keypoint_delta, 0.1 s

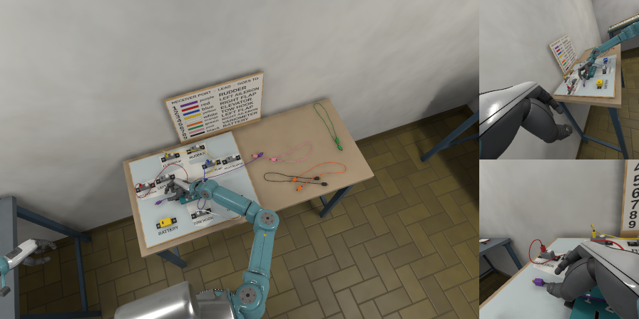R -349 1309 444, -72 57 -40, -49 0 87, 11, tips 15 29 124, 15 65 126, 6 44 74. L -704 1114 163, 30 95 6, -36 17 -92, 15, tips 15 -26 124, 15 -68 125, 7 -44 75. Base. Camera 1356, -2 90 43, 100 2 0

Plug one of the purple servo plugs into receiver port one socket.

R500500500498500503502500495t500500500i501500500m500500500 L500500500498501496502500504t500500500i499500500m500500500 B500500500
